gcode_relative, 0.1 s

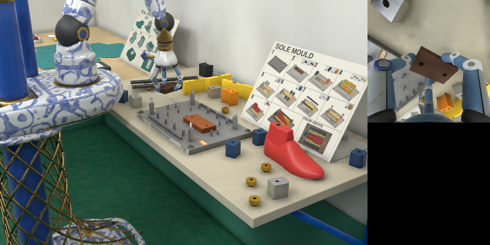R 411 1 892, 0 1 -100, 99 16 1, 59, tips 0 -38 146, 32 19 146, -33 19 146. Base. Camera -428 -1516 1487, 47 79 -40, 85 -52 -1

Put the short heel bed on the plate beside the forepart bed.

G91 G1 X-5.2 Y-6.9 Z2.5 A0.1 B-0.2 C-4.8 S44.8
